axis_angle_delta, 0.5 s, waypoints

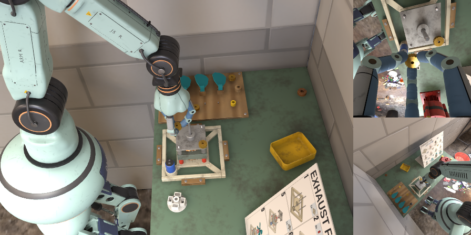R 304 -86 173, 2 0 -100, 56 -83 1, 18, tips 0 -17 146, 14 9 146, -16 9 146. Base. Camera 215 -779 1035, 8 64 -77, 96 -25 -10

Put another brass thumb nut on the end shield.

position: -0.6 -1.1 -5.4; rotation: -0.77 0.63 0.01 0.5; gripper: 0.3; thumb: 0.0 1.1 -0.5; index: -1.4 -0.7 -0.7; middle: 1.3 -0.8 -0.7
base: 0.0 0.0 0.0
